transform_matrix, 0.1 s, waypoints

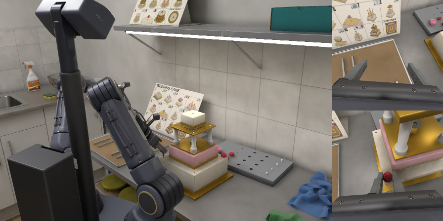R 466 25 144, 56 -32 -76, -50 -87 0, 22. L 671 311 205, 49 -42 -77, -65 -76 0, 100. Base. Camera -573 -590 749, 82 47 -33, 48 -87 -3
right matrix: 0.662 -0.497 0.561 0.466 -0.379 -0.868 -0.321 0.025 0.646 0.000 -0.763 0.144; gripper: 0.022
left matrix: 0.579 -0.653 0.488 0.671 -0.500 -0.757 -0.420 0.311 0.644 -0.001 -0.765 0.205; gripper: 0.100
base: 0.000 0.000 0.000

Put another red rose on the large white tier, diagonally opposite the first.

right matrix: 0.665 -0.493 0.561 0.465 -0.378 -0.870 -0.316 0.025 0.644 -0.002 -0.765 0.127; gripper: 0.019
left matrix: 0.585 -0.650 0.485 0.671 -0.504 -0.760 -0.411 0.311 0.635 -0.004 -0.772 0.205
